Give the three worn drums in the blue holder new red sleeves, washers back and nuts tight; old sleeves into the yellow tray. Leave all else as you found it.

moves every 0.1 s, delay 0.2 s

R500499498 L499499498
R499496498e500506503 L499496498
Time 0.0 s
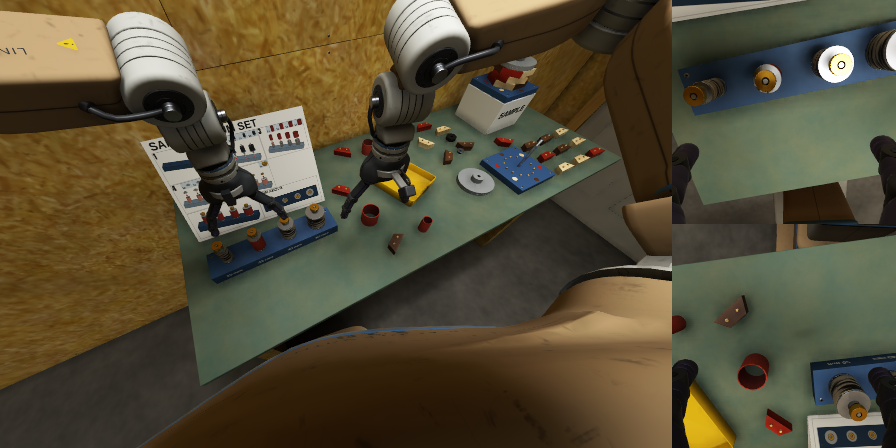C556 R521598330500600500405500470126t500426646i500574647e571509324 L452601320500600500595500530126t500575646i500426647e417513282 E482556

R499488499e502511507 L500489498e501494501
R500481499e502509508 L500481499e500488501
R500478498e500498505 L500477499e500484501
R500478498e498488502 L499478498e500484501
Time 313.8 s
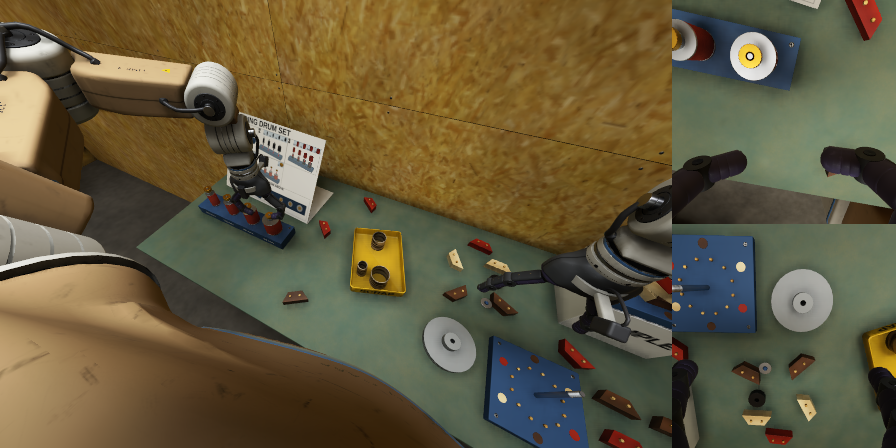C551 R583597284500600500412500547126t500426646i500574647e616517245 L450613348500600501598500480050t500533631i500467632e403525330 E528551

hold
hold
hold
hold
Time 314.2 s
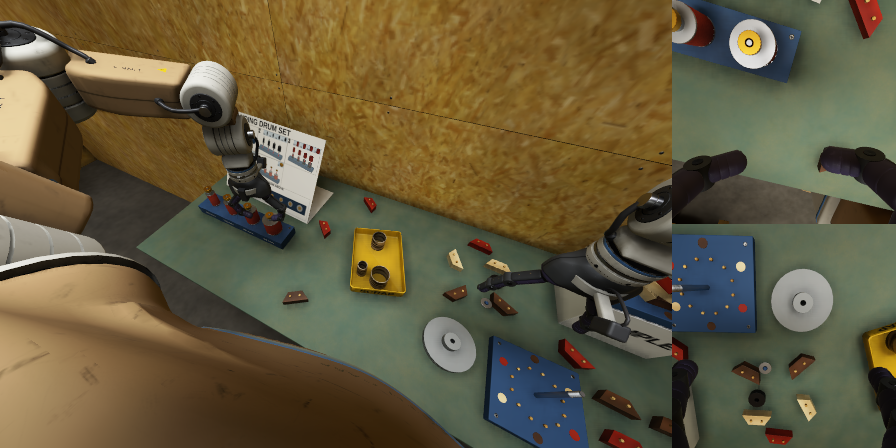C551 R583598284500600500412500547126t500426646i500574647e616517245 L451613346500600500599500484050t500533631i500467632e403525330 E528551

hold
hold
hold
hold
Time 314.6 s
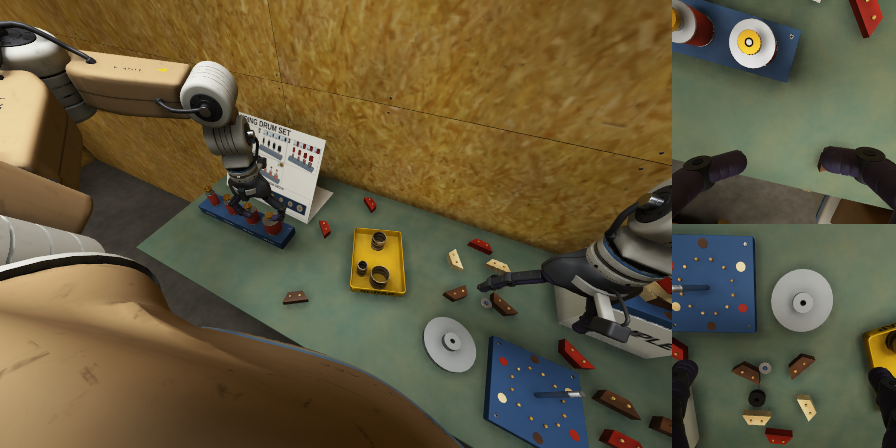C551 R583597284500600500412500547126t500426646i500574647e616517245 L451613346500600500599500484050t500533631i500467632e403525330 E528551

hold
hold
hold
hold
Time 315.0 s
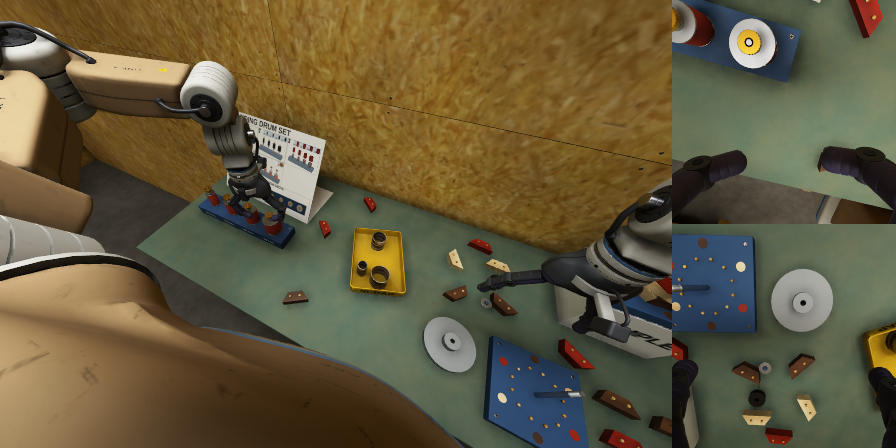C551 R583597284500600500412500547126t500426646i500574647e616517245 L451613346500600500599500484050t500533631i500467632e403525330 E528551

done
